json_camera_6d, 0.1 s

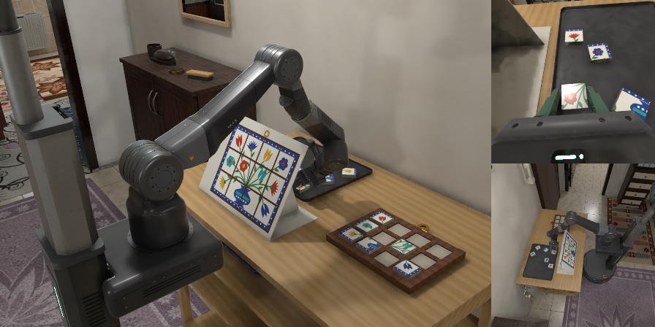R 189 68 1688, -39 40 83, 78 -32 53, 53. Base. Camera 854, -6 -89 -45
{"arm": {"position": [0.189, 0.068, 1.688], "rotation": [-0.481, -0.856, 0.187, 0.783, -0.324, 0.531], "gripper": 0.053}, "base": [0.000, 0.000, 0.000]}

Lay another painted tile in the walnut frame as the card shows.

{"arm": {"position": [0.189, 0.067, 1.688], "rotation": [-0.481, -0.856, 0.187, 0.783, -0.324, 0.531], "gripper": 0.039}, "base": [0.000, 0.000, 0.000]}
